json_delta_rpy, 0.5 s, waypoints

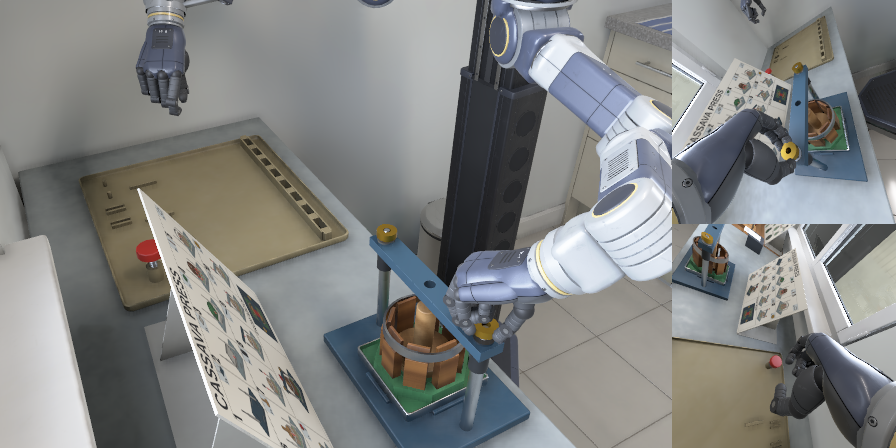R 574 -100 274, 0 0 -100, 52 85 0, 20, tips 16 23 106, 17 71 108, 6 43 74, -10 41 66, -21 39 60. L 448 528 216, -1 -4 -100, -38 93 -3, 19, tips 15 -28 124, 23 -65 125, 6 -60 125, -10 -43 56, -22 -42 51. Base. Camera 859 856 725, -43 -68 -59, -84 54 -1

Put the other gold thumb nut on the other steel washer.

{"right": {"position": {"x": -0.2, "y": -0.4, "z": 0.0}, "rotation": {"roll": 0.3, "pitch": 0.0, "yaw": 0.0}, "grip": 0.21, "thumb": {"thumb_x": 0.0, "thumb_y": -0.1, "thumb_z": 0.0}, "index": {"index_x": -0.1, "index_y": -0.1, "index_z": 0.0}, "middle": {"middle_x": 0.0, "middle_y": 0.0, "middle_z": 0.1}, "ring": {"ring_x": 0.0, "ring_y": 0.0, "ring_z": -0.4}, "little": {"little_x": -0.6, "little_y": 0.1, "little_z": -0.4}}, "left": {"position": {"x": 0.4, "y": 0.2, "z": -0.3}, "rotation": {"roll": 0.3, "pitch": -0.1, "yaw": 0.6}, "grip": 0.36, "thumb": {"thumb_x": -0.2, "thumb_y": 7.6, "thumb_z": 0.2}, "index": {"index_x": 0.2, "index_y": -6.8, "index_z": 0.1}, "middle": {"middle_x": 0.0, "middle_y": -12.6, "middle_z": 0.3}, "ring": {"ring_x": 0.0, "ring_y": 1.0, "ring_z": 2.0}, "little": {"little_x": 0.0, "little_y": 0.0, "little_z": 3.0}}, "base": {"forward": 0.2, "left": 0.0, "turn_left": 0.0}}
